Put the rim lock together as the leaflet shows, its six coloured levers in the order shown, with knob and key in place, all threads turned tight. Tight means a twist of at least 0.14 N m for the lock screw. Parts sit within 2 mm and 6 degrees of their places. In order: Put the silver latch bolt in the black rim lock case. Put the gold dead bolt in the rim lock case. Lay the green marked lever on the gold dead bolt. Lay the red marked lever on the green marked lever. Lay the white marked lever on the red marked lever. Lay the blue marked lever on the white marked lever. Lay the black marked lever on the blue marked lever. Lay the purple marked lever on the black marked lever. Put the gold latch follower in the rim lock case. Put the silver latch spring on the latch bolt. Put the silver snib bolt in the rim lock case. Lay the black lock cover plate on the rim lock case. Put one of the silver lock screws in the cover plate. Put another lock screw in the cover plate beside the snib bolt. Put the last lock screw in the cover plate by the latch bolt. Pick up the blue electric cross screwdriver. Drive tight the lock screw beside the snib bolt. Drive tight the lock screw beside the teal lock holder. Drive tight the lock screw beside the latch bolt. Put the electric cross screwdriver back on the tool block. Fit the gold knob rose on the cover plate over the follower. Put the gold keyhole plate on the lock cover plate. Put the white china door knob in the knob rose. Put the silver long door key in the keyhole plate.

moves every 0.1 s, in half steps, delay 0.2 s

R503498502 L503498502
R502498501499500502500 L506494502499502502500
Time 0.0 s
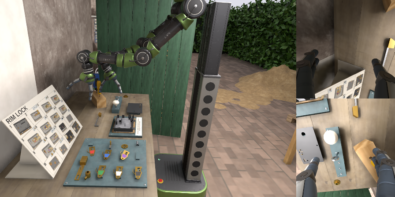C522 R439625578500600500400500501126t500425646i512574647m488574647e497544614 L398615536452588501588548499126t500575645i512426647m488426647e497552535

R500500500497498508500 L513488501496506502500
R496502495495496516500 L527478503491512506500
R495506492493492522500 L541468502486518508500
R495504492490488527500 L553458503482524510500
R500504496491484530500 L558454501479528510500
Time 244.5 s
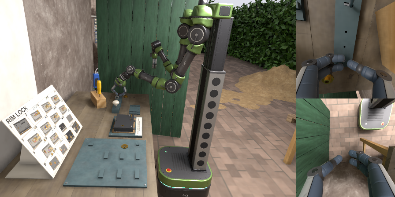C522 R520611739501600500508500400016t500483646i512516647m488516646e573613683 L448647614486599500401486496003t500510630i512491631m488490631e551607580

Lt500498499i500502499m500501499
L499504502m500501499
L500506500
L501506498
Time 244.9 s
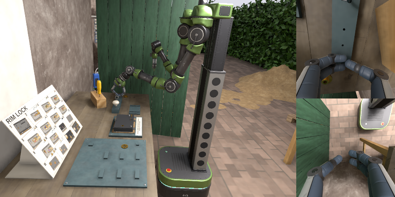C522 R520611739501600500508500400016t500483646i512516647m488516646e573613683 L447648615486599500401486496000t500507629i512494631m488493630e550607580

L501508498i500501500m500501500
L501510498
L503510499
L503510499
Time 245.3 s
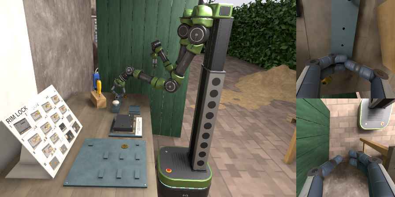C522 R520611739501600500508500400016t500483646i512516647m488516646e573613683 L446649615486599500401486496000t500506629i512495630m488494630e550607580

L503508499t500499500
hold
L501504498
hold
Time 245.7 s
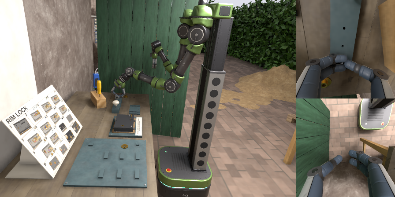C522 R520611739501600500508500400016t500483646i512516647m488516646e573613683 L446651615486599499401486496000t500506629i512495630m488494630e550607580

hold
hold
hold
hold
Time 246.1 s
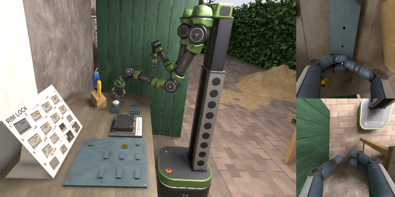C522 R520611739501600500508500400016t500483646i512516647m488516646e573613683 L446651615486599500401486496000t500506629i512495630m488494630e550607580

hold
L502500497
hold
L502498497
L502496497
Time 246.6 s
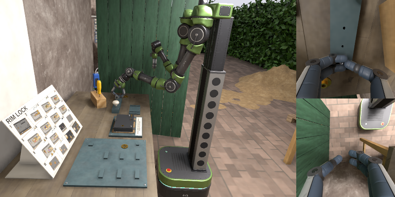C522 R520611739501600500508500400016t500483646i512516647m488516646e572613683 L446651615486599500401486496000t500506629i512495630m488494630e550607580

L503492499
L503490499
L503490499
hold
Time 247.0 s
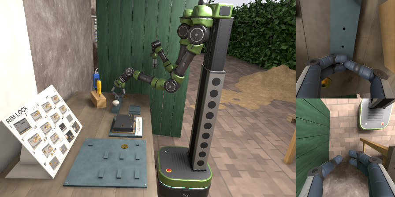C522 R520611739501600500508500400016t500483646i512516647m488516646e572613683 L446650615486599500401486496000t500506629i512495630m488494630e550607580

L501496498
hold
hold
hold
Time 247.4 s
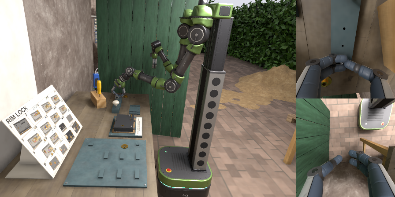C522 R520611739501600500508500400016t500483646i512516647m488516646e573613683 L446650615486599500401486496000t500506629i512495630m488494630e550607580

L501494498
L501490498
L503484499
L503478499
L503474499
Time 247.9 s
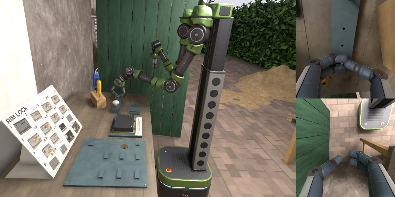C522 R520611739501600500508500400016t500483646i512516647m488516646e573613683 L446649615486599500401486496000t500506629i512495630m488494630e550607580

L501472498
L501470498
L501470498
L502470497
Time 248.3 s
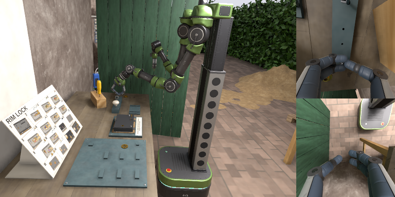C522 R520611739501600500508500400016t500483646i512516647m488516646e573613683 L446644615486599500401486496000t500506629i512495630m488494630e549607581

L503470492
L503466476500496500500
L506462454500490500500
L508456424500484500500
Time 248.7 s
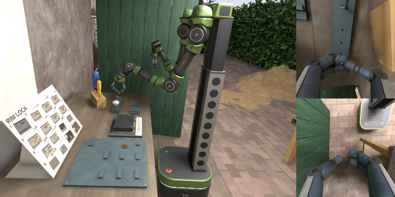C522 R520611739501600500508500400016t500483646i512516647m488516646e573613683 L447639614486599499401486496000t500506629i512495630m488494630e549607581

L511450400501478498500
L512448384501476498500
L513446380501474498500m500501500
L514446378498474499500
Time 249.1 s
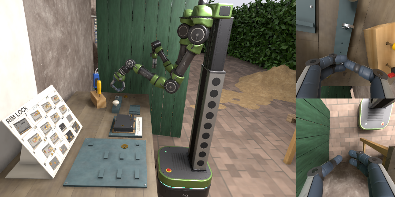C522 R520611739501600500508500400016t500483646i512516647m488516646e573613683 L448631599487599499402487484000t500506629i512495630m488494630e550608577

L514446378498472499500
L514448378498472499500
L512452377498474499500i500501500
L512468377500474500500
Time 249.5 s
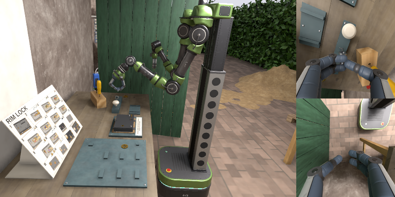C522 R520611739501600500508500400016t500483646i512516647m488516646e573613683 L450622578488599497406487469000t500506629i512495630m488495630e550608572

L512488377500474500500
L514514378500474500500
L514532378497474501500
L514546378497474501500
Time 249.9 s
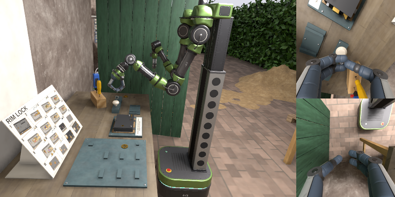C522 R520611739501600500508500400016t500483646i512516647m488516646e573613683 L451619557488599495412487455000t500506629i512495631m488495630e549608567

L514550378497474501500
L514552378500474500500
L514552378499472502500
L513552380499474502500
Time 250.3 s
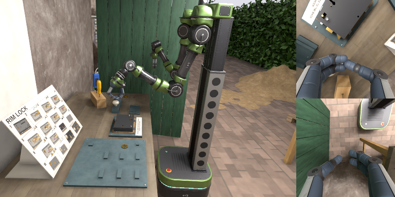C522 R520611739501600500508500400016t500483646i512516647m488516646e573613683 L453627536489599493420487442000t500506629i512495631m488495630e552609562

L513552387497476501500
L512550408497480501500
L508548432497484501500
L506540461
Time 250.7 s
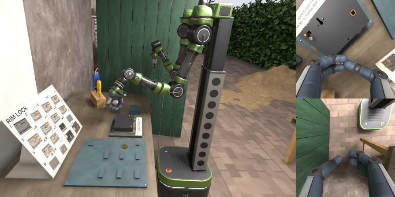C522 R520611739501600500508500400016t500483646i512516647m488516646e572613683 L455637516490599491429487431000t500506629i512495631m488495630e552608558

L504530483
L503516495
hold
hold
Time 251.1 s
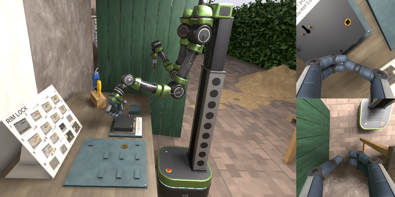C522 R520611739501600500508500400016t500483646i512516647m488516646e573613683 L456643511491599490432486428000t500506629i512495631m488495630e553609557

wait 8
L503500499
L505502496
L509502494
L513504491
L514504490
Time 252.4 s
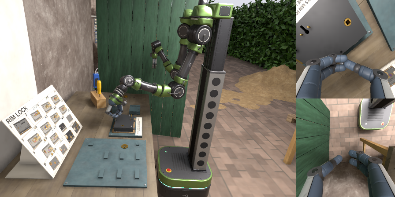C522 R520611739501600500508500400016t500483646i512516647m488516646e573613683 L456643511490599490432486428000t500506629i512495631m488495630e553609557

L514506490502498501500
L512506493
L508506495
L505506496
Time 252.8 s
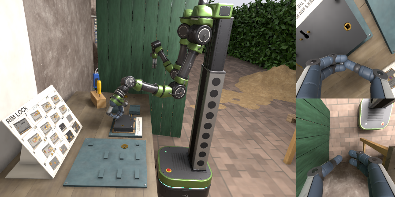C522 R520611739501600500508500400016t500483646i512516647m488516646e573613683 L458644509490599490433486427000t500506629i512495631m488495630e555609557

L504506498
L503506499
L503506499
hold
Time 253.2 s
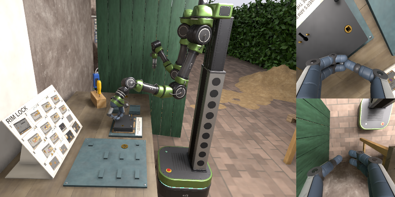C522 R520611739501600500508500400016t500483646i512516647m488516646e572613683 L459645509490599491433486427000t500506629i512495631m488495630e555609557

L502502501
L502500501
hold
hold
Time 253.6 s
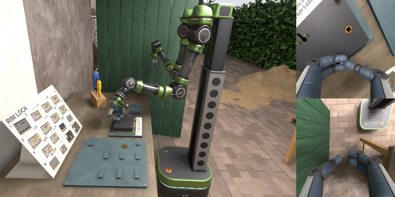C522 R520611739501600500508500400016t500483646i512516647m488516646e572613683 L459646509490599490433486427000t500506629i512495631m488495630e555609557

hold
hold
hold
L502498501
hold
hold
L503500499
L503504499
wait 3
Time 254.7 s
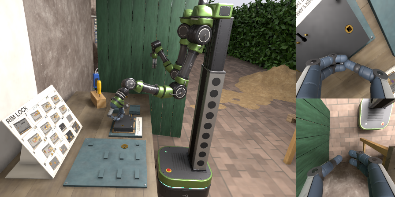C522 R520611739501600500508500400016t500483646i512516647m488516646e573613683 L459647509490599490433486427000t500506629i512495631m488495630e555609557

L502504501
L502508501
hold
hold
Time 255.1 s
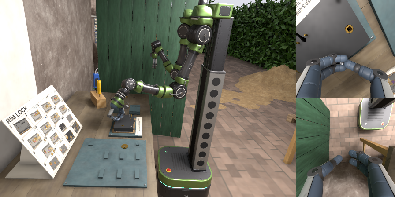C522 R520611739501600500508500400016t500483646i512516647m488516646e573613683 L459647509490599490433486427000t500506629i512495631m488495630e556609557

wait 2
L501498498
L501496498
L501494498
L501488498
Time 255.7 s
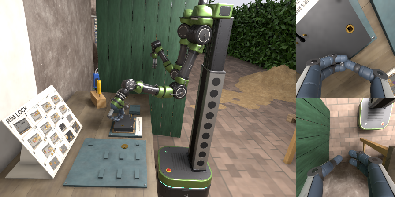C522 R520611739501600500508500400016t500483646i512516647m488516646e572613683 L459648509490599490433486427000t500506629i512495630m488495630e556609557

L503484499
L503480499
L502480501
L502482501
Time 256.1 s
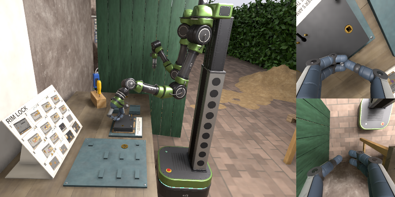C522 R520611739501600500508500400016t500483646i512516647m488516646e572613683 L459646509490599490433486427000t500506629i512495631m488495630e555609557

L502486501
L503490499
hold
hold
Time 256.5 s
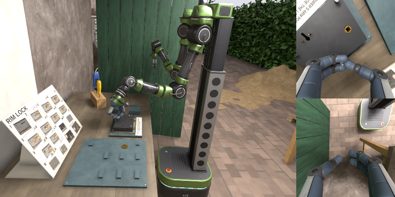C522 R520611739501600500508500400016t500483646i512516647m488516646e572613683 L459643509490599490433486427000t500506629i512495631m488495630e555609557

hold
L502494501
L502486501
L500474500
L501466498
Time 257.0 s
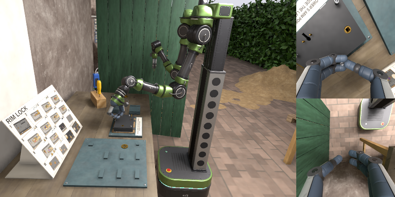C522 R520611739501600500508500400016t500483646i512516647m488516646e573613683 L459642509490599490433486427000t500506629i512495631m488495630e555609557

L501458498
L502454504500502500500
L500458519500504500500
L499466539500508500500
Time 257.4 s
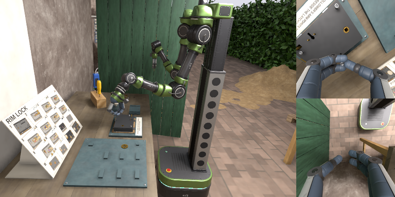C522 R520611739501600500508500400016t500483646i512516647m488516646e573613683 L459636509490599490433486427000t500506629i512495631m488495630e553609556

L494478572501514498500
L491486599501520498500
L488494618501524498500
L487496627500526500500
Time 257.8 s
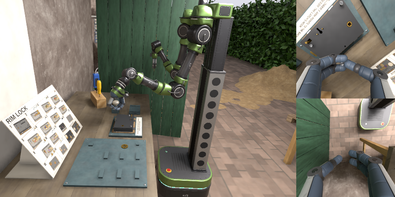C522 R520611739501600500508500400016t500483646i512516647m488516646e573613683 L457632519490599491427487432000t500506629i512495631m488495630e553609559

L487498632500528500500
L489498633500528500500
L489500633503528499500
L487500632503528499500
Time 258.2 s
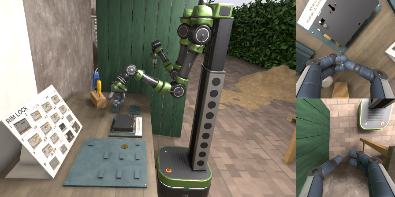C522 R520611739501600500508500400016t500483646i512516647m488516646e573613683 L455631541489599492418487445000t500506629i512495631m488495630e556610564

L488500630503528499500
L488498630500528500500
L488498630500526500500
L487498632502526501500
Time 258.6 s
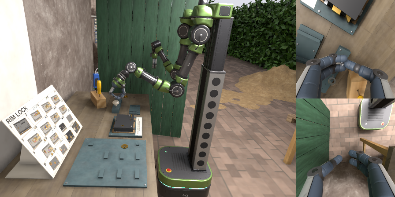C522 R520611739501600500508500400016t500483646i512516647m488516646e573613683 L453631564489599494410487459000t500506629i512495631m488495630e555610569

L487498632502526501500
L487500632502528501500
L488500630502528501500
L488498630502528501500
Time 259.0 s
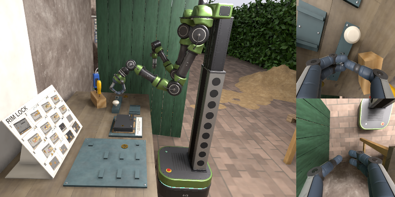C522 R520611739501600500508500400016t500483646i512516647m488516646e573613683 L450631587488599496404487474000t500506629i512495631m488495630e552609574

L489500628502526501500
L489502621502524501500
L492514597502520501500
L494526569502516501500
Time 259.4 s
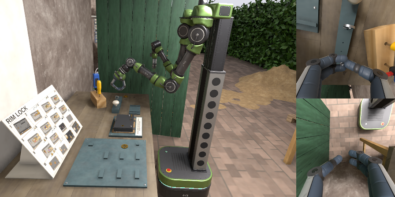C522 R520611739501600500508500400016t500483646i512516647m488516646e573613683 L448632609487599498401487489000t500506629i512495631m488495630e548606580

L498540537
L500550514
L503556502
L503554499
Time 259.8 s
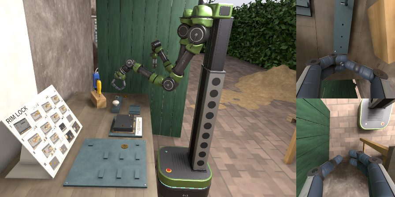C522 R520611739501600500508500400016t500483646i512516647m488516646e573613683 L447638619487599500401487496000t500506629i512495631m488495630e547606583

L501542498499500502500
L501530498
L501516498
hold
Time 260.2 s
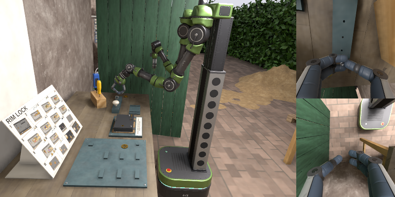C522 R520611739501600500508500400016t500483646i512516647m488516646e573613683 L446646619486599499401486496000t500506629i512495631m488495630e548606582

hold
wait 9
L503500495
L504502493
L504504490
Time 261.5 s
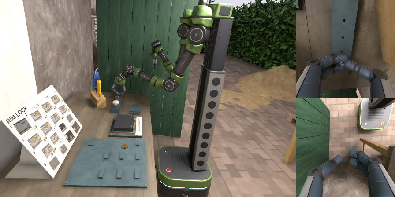C522 R520611739501600500508500400016t500483646i512516647m488516646e573613683 L446647619486599499401486496000t500506629i512495631m488495630e549606582

L501504487
L501504484
L502506482
L502506485
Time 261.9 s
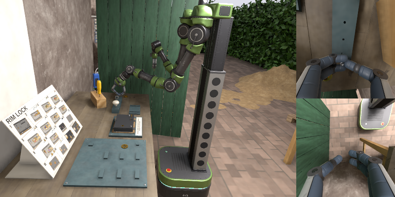C522 R520611739501600500508500400016t500483646i512516647m488516646e573613683 L447648617486599499401486496000t500506629i512495631m488495630e549607581

L503506488
L503506492
hold
L504504498
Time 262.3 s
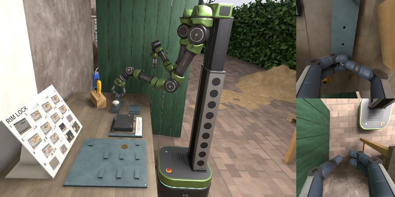C522 R520611739501600500508500400016t500483646i512516647m488516646e573613683 L447649615486599499401486496000t500506629i512495631m488495630e550607580

hold
L503502499
hold
hold
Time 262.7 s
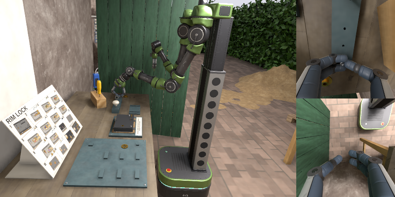C522 R520611739501600500508500400016t500483646i512516647m488516646e573613683 L447650615486599499401486496000t500506629i512495631m488495630e550607580

L501498498
hold
hold
hold
hold
L502498497
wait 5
